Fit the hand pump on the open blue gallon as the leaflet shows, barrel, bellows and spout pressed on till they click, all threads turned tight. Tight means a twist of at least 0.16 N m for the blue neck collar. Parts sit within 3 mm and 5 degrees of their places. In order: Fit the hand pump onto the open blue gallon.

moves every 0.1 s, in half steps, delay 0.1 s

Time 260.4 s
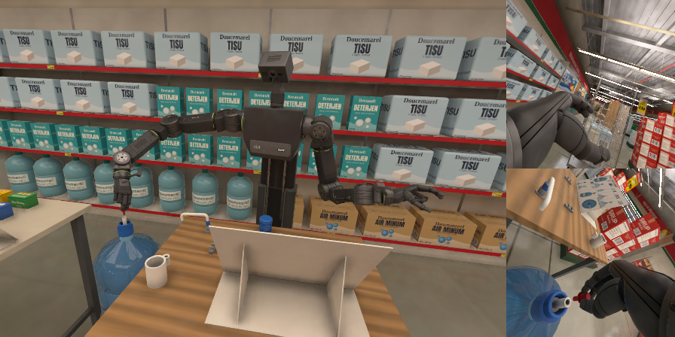C518 R371619467482596477565494424005t512529604i520547606m505545605r492536547l482535542e399545548 L647577422561517423426548452060t513497605i520424605m506424606r492466555l483468550e597608515

R499512504
R502514502
R502516502
R502518502
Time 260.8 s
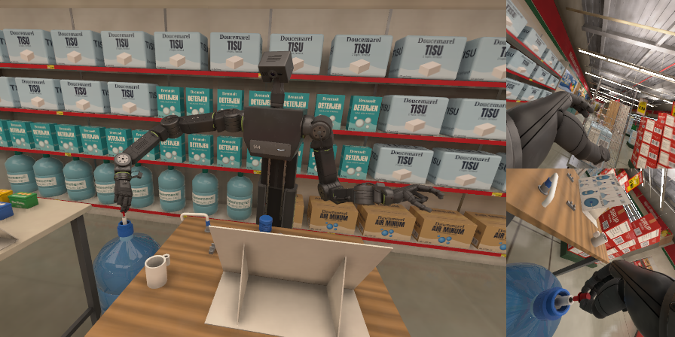C518 R371621468481595476565494424005t512529604i520547606m505545605r492536547l482535542e400546547 L647577422561517423426548452060t513497605i520424605m506424606r492466555l483468550e597608515

R502520502
R502522502
R502520500
R502514500
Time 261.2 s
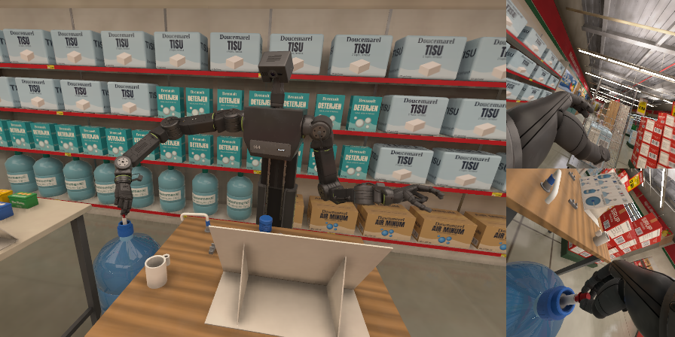C518 R371625468481595476565494424005t512529604i520547606m505546605r492536547l482535542e400548546 L647577422561517423426548452060t513497605i520424605m506424606r492466555l483468550e597608515

hold
hold
R502500502
hold
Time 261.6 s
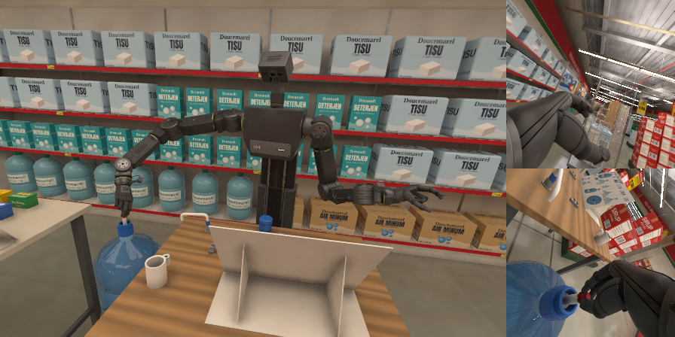C518 R371626468480595476565495424005t512529604i520547606m505546605r492536547l482535542e400548546 L647577422561517423426548452060t513497605i520424605m506424606r492466555l483468550e597608515

hold
R502496500t501506498i499496498m500498499
R502494500t500501500i500499500m500499500
R502486500t500499500i500501500m500501500
R504476501500502500500t500498500i500502500m500502500
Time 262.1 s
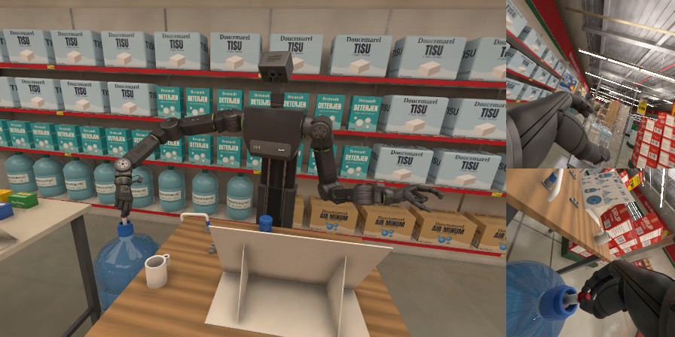C518 R371626468481595476565495424007t512528605i521548606m505546606r492536547l482535542e400548546 L647577422561517423426548452060t513497605i520424605m506424606r492466555l483468550e597608515

R507458497500514498500t500498500i500503500m500503500
R516442486503528496500t500498500i500503500m500503500
R538440463507546495500t500493500i500509500m500510500r500500502l500499503
R562444436507558493500t500487500i499513500m500515500r500499503l500499502
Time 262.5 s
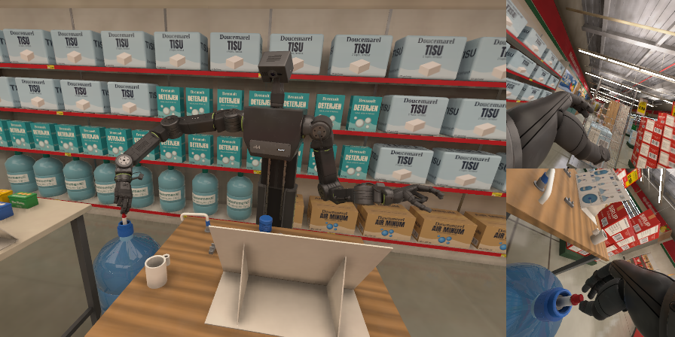C518 R372621467480595478560495420012t512526605i521551606m505549606r492536547l482535542e400545549 L647577422561517423427548452060t513497605i520424605m506424606r492466555l483468550e597608515

R581456413505564491500t500483500i499517500m500518500r500499506l501498505
R594468398504564488500t500482500i499518500m500519500r500499505l500499502
R599476393502564488500t500482500i500518500m500518500l501498503
R601480391502566488500t501482499i500518499m500518499l500499502
